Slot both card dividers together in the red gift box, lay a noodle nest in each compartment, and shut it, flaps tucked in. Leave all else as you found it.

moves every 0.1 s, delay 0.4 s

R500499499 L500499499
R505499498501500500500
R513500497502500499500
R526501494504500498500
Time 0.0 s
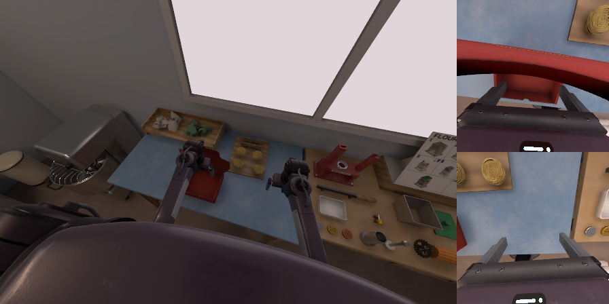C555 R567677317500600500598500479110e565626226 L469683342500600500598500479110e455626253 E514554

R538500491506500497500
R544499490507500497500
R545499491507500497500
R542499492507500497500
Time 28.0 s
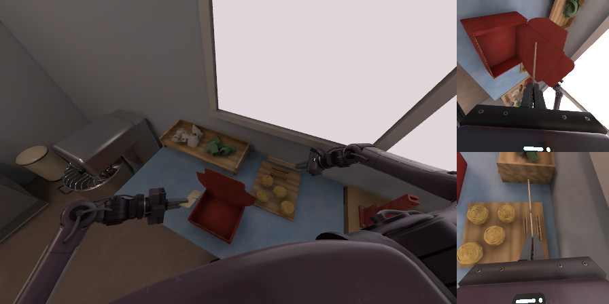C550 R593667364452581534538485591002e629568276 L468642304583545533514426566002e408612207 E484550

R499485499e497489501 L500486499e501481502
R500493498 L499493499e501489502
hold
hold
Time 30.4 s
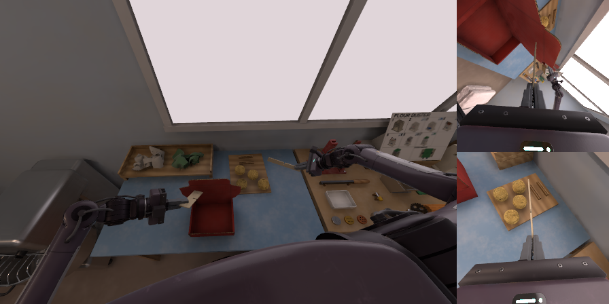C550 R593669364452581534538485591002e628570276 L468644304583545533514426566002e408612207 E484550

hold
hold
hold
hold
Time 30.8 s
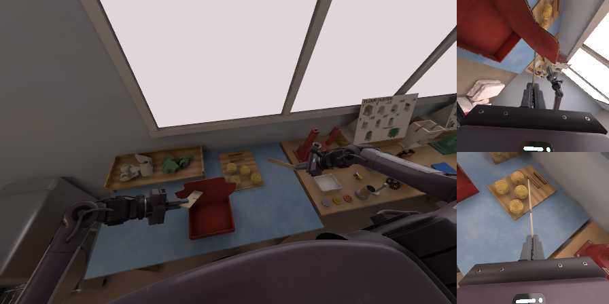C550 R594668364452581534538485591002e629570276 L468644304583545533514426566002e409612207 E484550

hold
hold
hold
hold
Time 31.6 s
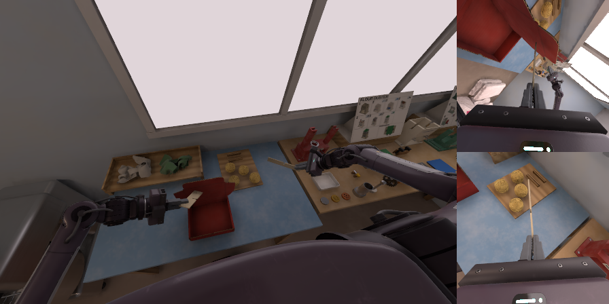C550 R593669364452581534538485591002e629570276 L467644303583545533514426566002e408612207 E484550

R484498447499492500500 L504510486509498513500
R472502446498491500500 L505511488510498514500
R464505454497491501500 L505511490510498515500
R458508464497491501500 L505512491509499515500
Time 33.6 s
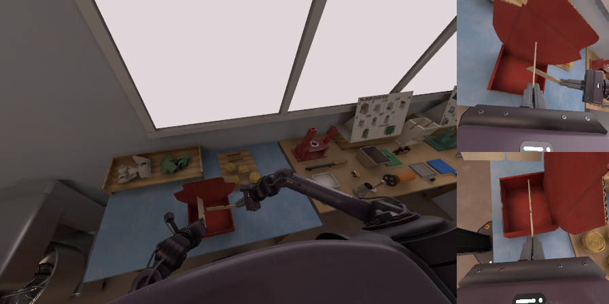C550 R513688317444582493485498599002e607604278 L479669294517577562585456531002e424614184 E484550

L507514506502502517500
L505511505502502514500
L503508503501501509500
L501504501500500505500
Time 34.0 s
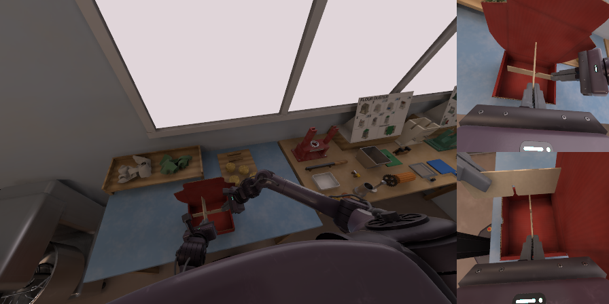C550 R498692314445582487477500597002e595611282 L483675296499577564594479526002e432621193 E484550

hold
hold
hold
hold
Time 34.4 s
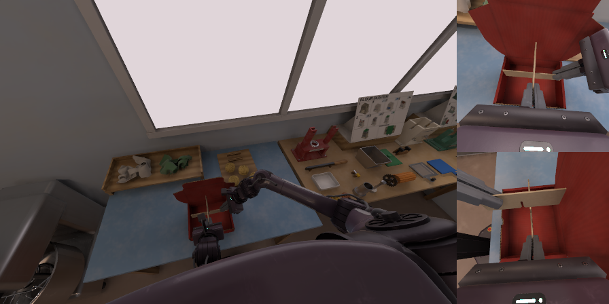C550 R497692314445582487477500597002e594611282 L484681299486574565597499522002e440625200 E484550

hold
hold
L498500499
hold
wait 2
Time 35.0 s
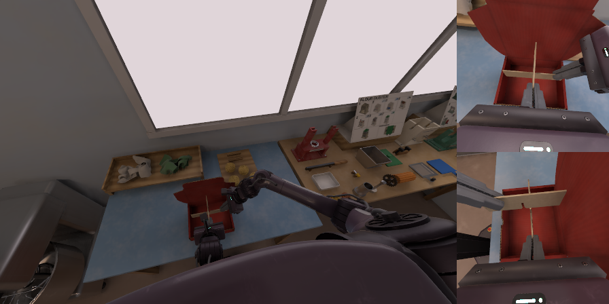C550 R497692314445582487477500597002e594611282 L485681299484574565597501523002e441625201 E484550

R499511499 L499511502500501500500
R498522499 L498524506
R497528499 L497531508e499501508
R498529499500501500500 L498531506500501499500e500502509
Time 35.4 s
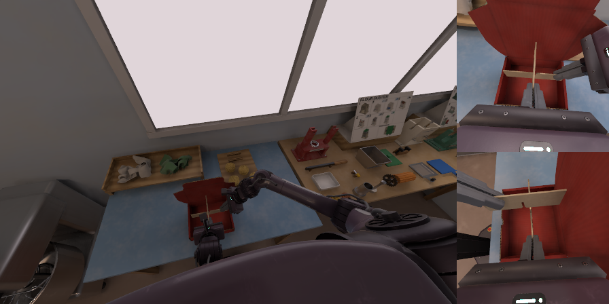C550 R497692314445582487477500597002e594611282 L484681299484574565597501523002e441625201 E484550

R499523500 L499525503
R500516499 L500517500
R500508499501500500500 L500507498
L500501498
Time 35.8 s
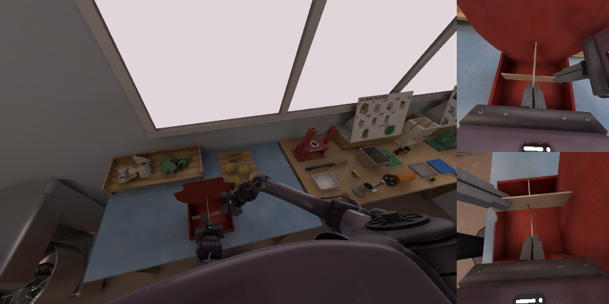C550 R497702314444582487477500597002e590614282 L483692302485574565598501522002e441626203 E484550

hold
hold
hold
hold
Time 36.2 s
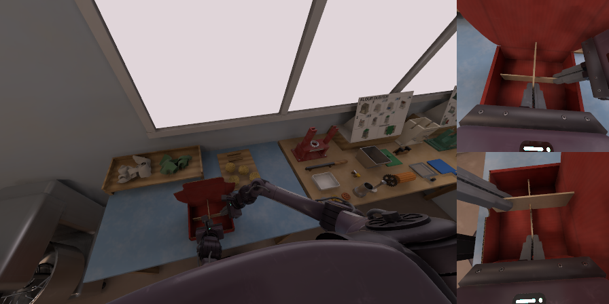C550 R497708314444582488478500598002e587615282 L483698302486574565598500521002e442626204 E484550

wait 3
L501504500
L502508500501499500500
L501511500
L501513499
L500513499
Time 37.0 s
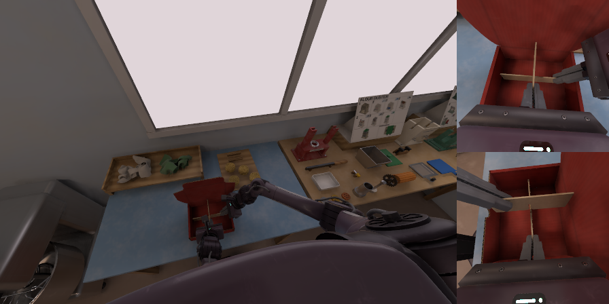C550 R497708314444582488478500598002e587615282 L483698302486574565598500521002e442626204 E484550

L500514499
R499499499 L499514499
R499499499500500501515 L499513498500500500515
L500508499
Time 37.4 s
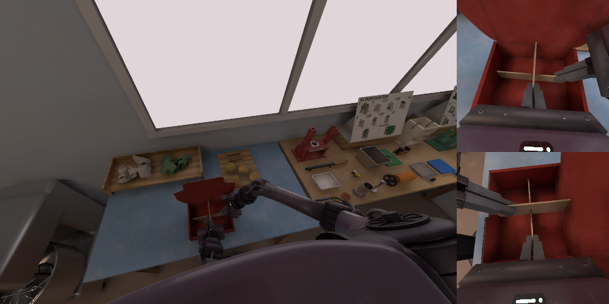C550 R497708314444582488478500598002e587615282 L484703303485574566598500522002e444627205 E484550

R500499499500500500500
hold
L499499499
hold
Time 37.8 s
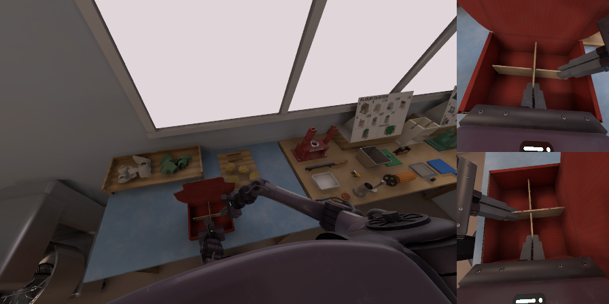C550 R497708314444582488478500598002e587615282 L484709303485574566597500522002e447627207 E484550

hold
hold
R502492499 L501492496
R505484500 L502484492
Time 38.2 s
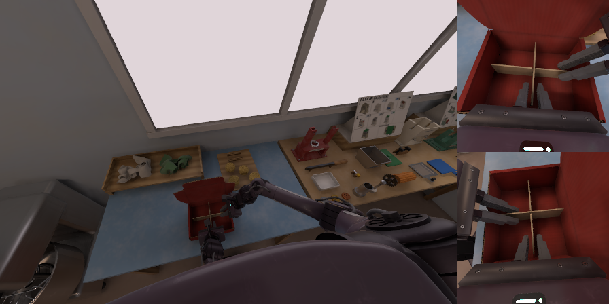C550 R497708314444582488478500598017e587615282 L484710303485574566597500522017e447627207 E484550

R507478501 L502479488
R509476500500501499513 L500476486500501499505e485496489
R525481504500506498500 L485475483501505495500e461489481
R542488508499512496525 L469475481502510492500e438478474
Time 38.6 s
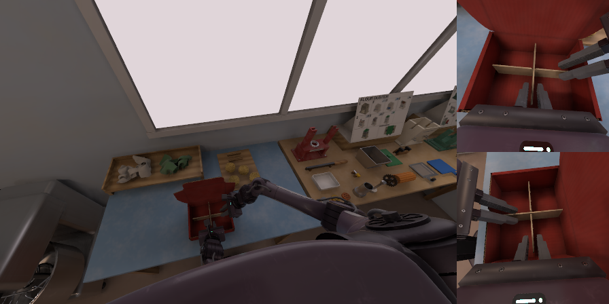C550 R497706315444582488478500598017e588615281 L485708301485574566598500522017e447627206 E484550

R550492512499515494500 L463475481503514493500
R550493514499515494519 L465475483504516496506
R545495519498515494500 L469478486504517499500
R539496524498516494507 L472481490504518501500
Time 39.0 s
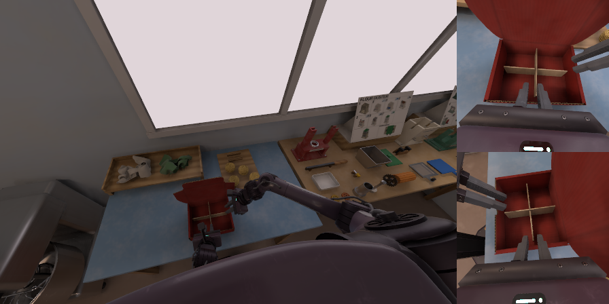C550 R506697317445583491485500599025e596611280 L480698295492574567598495517017e437624199 E484550

R531498530497516494500 L474482493504518502500
R523501534496516494500 L474483494503517503503
R510503539495516494500 L475484497503517504500
R499504543495515494504 L477485501503517504500
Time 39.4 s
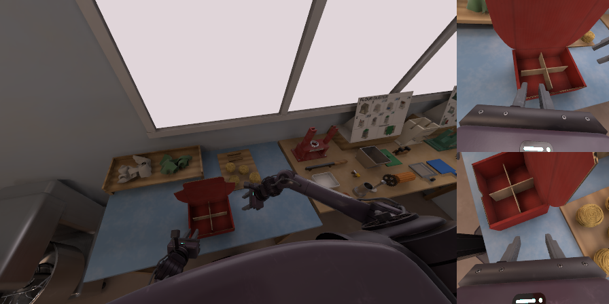C550 R527695326453588502509503600058e609604277 L467687288512570570599491492023e410609191 E484550

R489505545495515494500 L479486503503517505500
R483505544496516494507 L479486503503517505500
R477504538498516495500 L479487504502517505500
R473504531500517496511 L479487506501517505505
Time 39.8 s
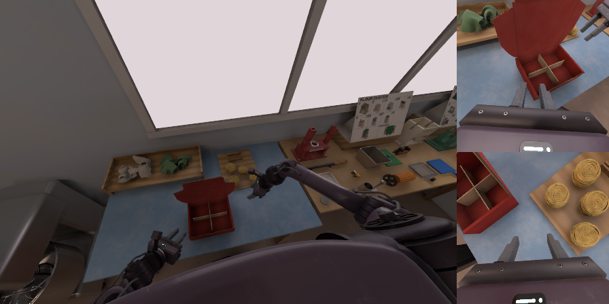C550 R534695342462592506533507594062e606604281 L455680286527568568594497466026e394593192 E484550

R470503522503517496500 L480488507501517505500
R469502514505516496506 L480488509500517504500
R475501507505512497500 L481488510499517504500
R483500503504508499500 L482489511498517505497
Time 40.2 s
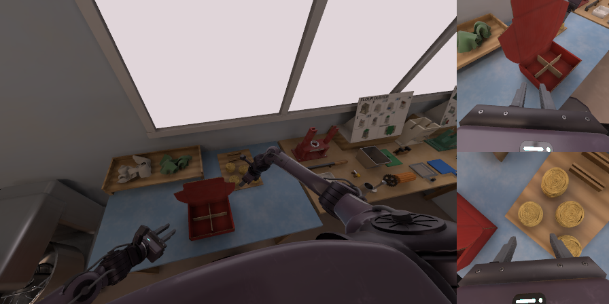C550 R526698360471595509555509583077e588608292 L446674288539569562582506443026e387580195 E484550

R492499500 L484491510496516505500
R498499499501501500500 L485491510494516505500
L486492509494516506500
L487493508493515506500
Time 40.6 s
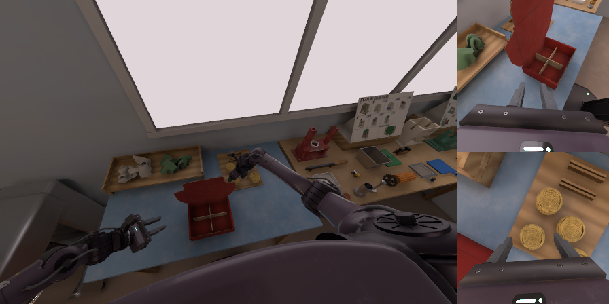C550 R514699366479596520572501569086e577611295 L437669292549572550563510423031e384574199 E484550

L487494506492515507500
L488494504493514507500
L492494503494511505500
L495496502495508504500
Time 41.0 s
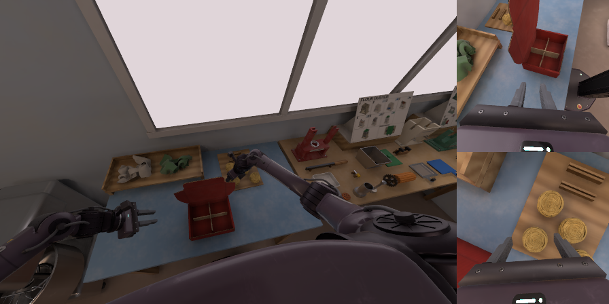C550 R512699366479595522574500568086e576611294 L430666296552579531542507410028e383577206 E484550

L498498501498505503500
hold
L501499498
hold
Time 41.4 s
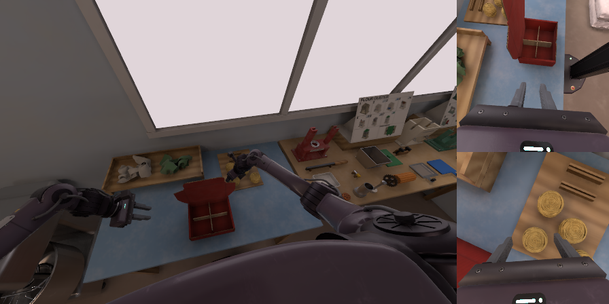C550 R512699365479595522573500568086e576611294 L425663298550586513524501403028e384582217 E484550

hold
hold
L502500500
R502500500 L503499500
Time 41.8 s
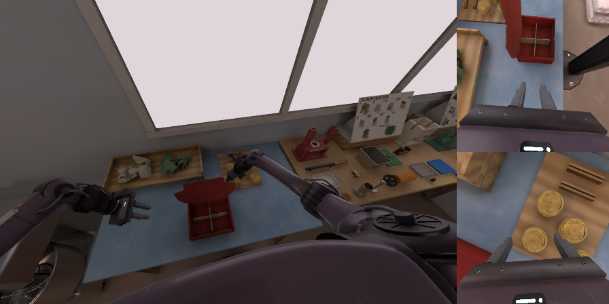C550 R512699365479595522573500568086e576611294 L424663299549587511521500402028e385582220 E484550

hold
hold
hold
R503508498
R504518498501499500500
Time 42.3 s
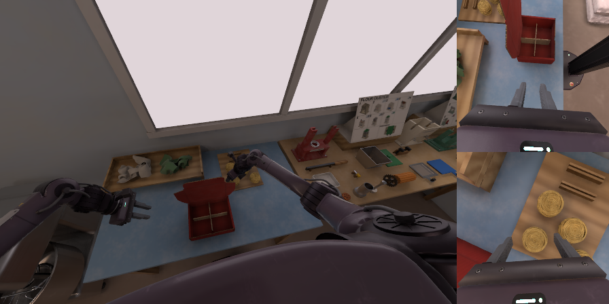C550 R512699365479595522573500568086e576611294 L425663299549587511522500402028e385582220 E484550

R503520499
R502517499501500500479
R501511499
R501506499
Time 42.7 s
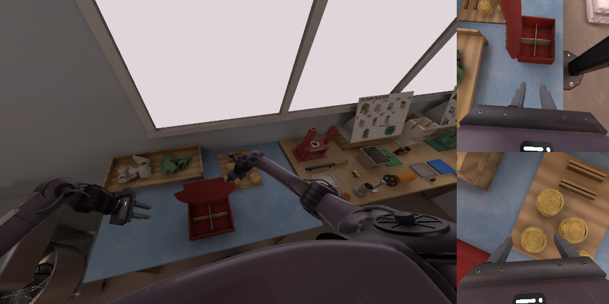C550 R513702365479595522573500568086e576611294 L425663299549587511521500402028e385582220 E484550

R501501500
hold
hold
hold
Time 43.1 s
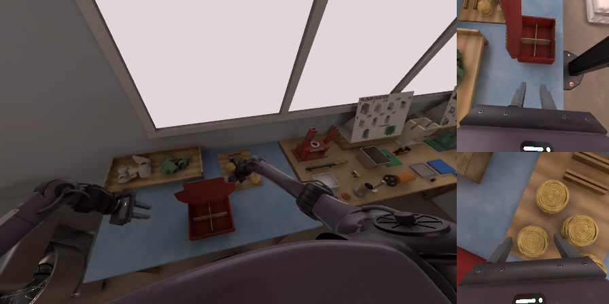C550 R513709365479595523573499568086e573612293 L425663299549587511522500402028e385582220 E484550

hold
R501498499
R500492499
R500484500
R501476500
R505472499500501500500e512494503
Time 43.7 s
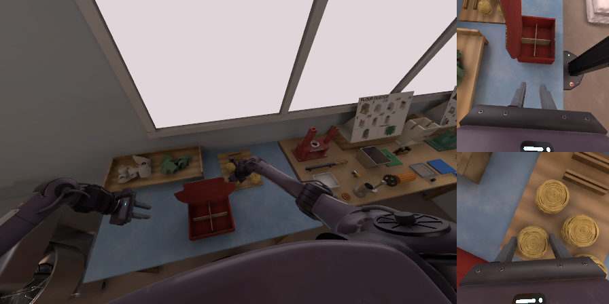C550 R514709365479595523573499568067e573612294 L425663299549587511521500402028e385582220 E484550

R520474496499505499500
R538478492499510498500
R546486483499512498500
R544492474500512499500
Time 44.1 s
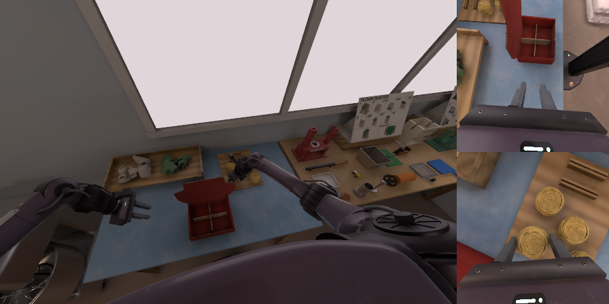C550 R513701366479595523573499568067e576612293 L425663299549587511521500402028e385582220 E484550

R533496463501512500500
R519496454501512501500
R506495450501511501500
R496495451501509501500
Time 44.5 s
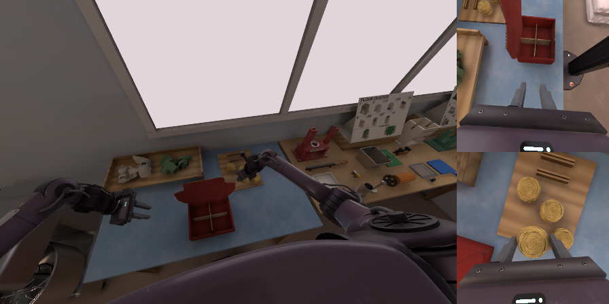C550 R529693361485596525582498557067e589610288 L425663299549587511521500402028e385582220 E484550

R482498456501508501500
R470501462501508501500
R459503471500506501500
R452503480500504501500e473518504
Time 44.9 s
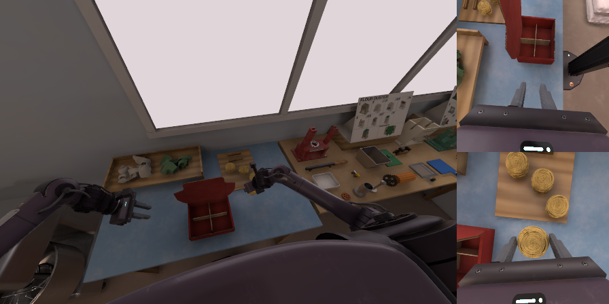C550 R536691341489595529591498541067e603609275 L424663299549587511521500402028e384582221 E484550

R448502487500503501500e466518510
R448502491500503500500e461517512
R448503493500502500500e459514513
R449504495500502500500e457511514
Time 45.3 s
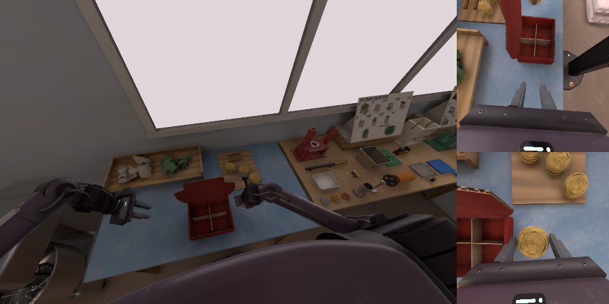C550 R522692326491595531595499532067e602613268 L424663299549587511521500402028e384583221 E484550

R449503495500502500500e455509513
R449501494499502501500e454506512
R452501494499502501500e456503511
R458501496500502500500e459501508
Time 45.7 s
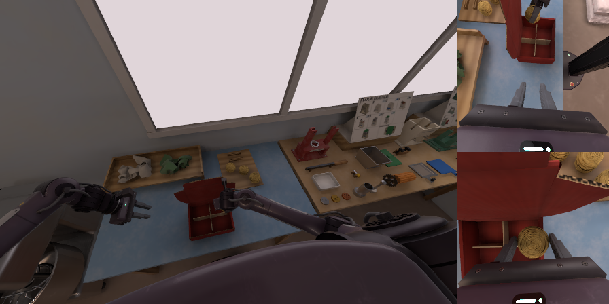C550 R499694322492595531596499527067e587620272 L425663299549587511522500402028e385583221 E484550

R470500497e469499505
R482499497500501501500
R493499498
hold
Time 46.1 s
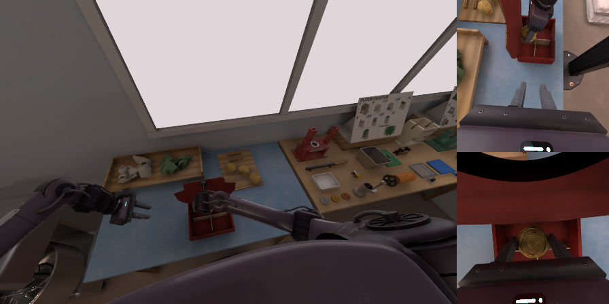C550 R477695320493595530597499524067e567622277 L425663299549587511522500402028e385582221 E484550

hold
hold
hold
R500510499
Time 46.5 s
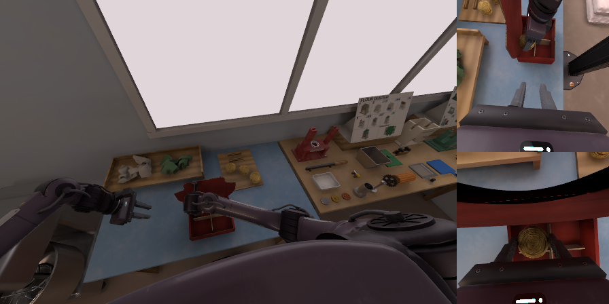C550 R470695319493595530597500523067e558622278 L425663299549587511522500402028e385582221 E484550

R500520499
R501526499
R502527500
R502523499
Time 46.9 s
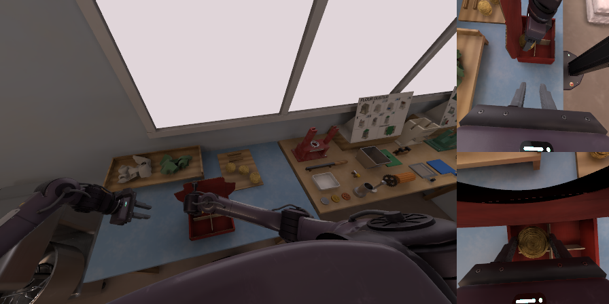C550 R469696319493595530597500523067e558622278 L425663299549587511521500402028e385583221 E484550

R501517499500500500504
R502509499
hold
hold
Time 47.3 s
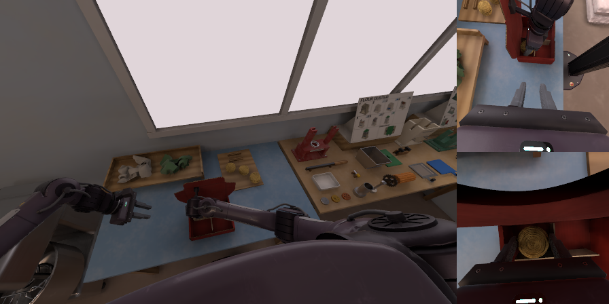C550 R470708319493595530597500523067e555622279 L425663299549587511522500402028e385583221 E484550

R501499499
hold
hold
hold
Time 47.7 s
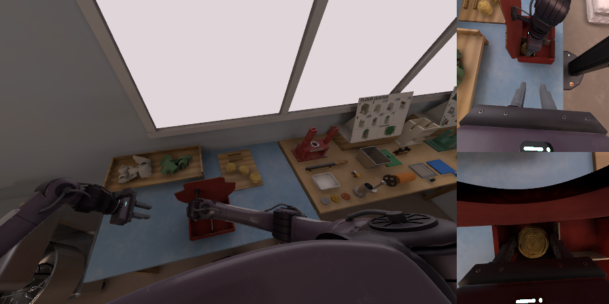C550 R470711319494595530597499523071e553621279 L425663299549587511521500402028e385583221 E484550

hold
R500489500
R500479500
R501472499
R504470498
R521472499499499501500
R541478500498498501504e540503489
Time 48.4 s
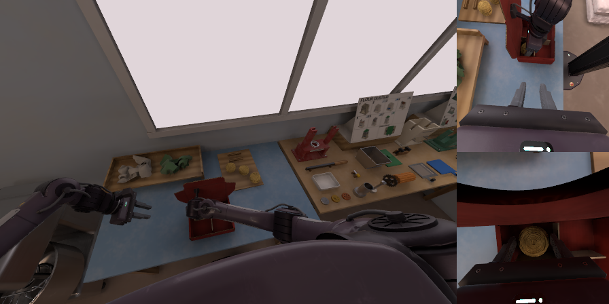C550 R469708319493595530597500523071e553622278 L425663299549587511522500402028e385583221 E484550

R552486502499498502500e547500487
R556492504500498504503e550497486
R556495505501498504500
R555496505502498504505
